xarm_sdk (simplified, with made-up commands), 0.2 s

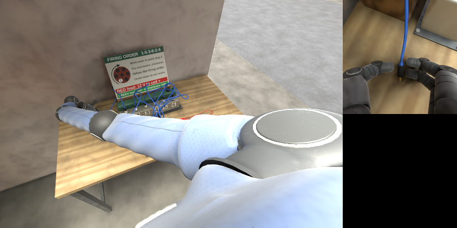R 989 -96 11, 2 -44 -90, -100 -6 1, 27, tips 0 -25 158, 15 24 160, -15 24 160. Base. Head -38 50. Camera 120 -49 899, 50 -40 -77, -62 -78 0
arm.set_servo_cartesian([989.3, -96.3, 11.3, 179.5, -25.9, -86.2])
arm.set_gripper_position(148)
arm.move_thumb(0.0, -25.2, 158.3)
arm.move_index(15.2, 24.0, 159.6)
arm.move_middle(-15.2, 23.9, 159.8)
base.move(0.0, 0.0, 0.0)
head.move(-38.3, 49.8)

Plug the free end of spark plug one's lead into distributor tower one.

arm.set_servo_cartesian([988.4, -96.2, 11.7, 179.5, -25.9, -86.2])
arm.move_thumb(0.0, -25.7, 158.3)
arm.move_index(15.2, 24.1, 159.6)
arm.move_middle(-15.2, 24.3, 159.8)
base.move(0.2, 0.0, 0.0)
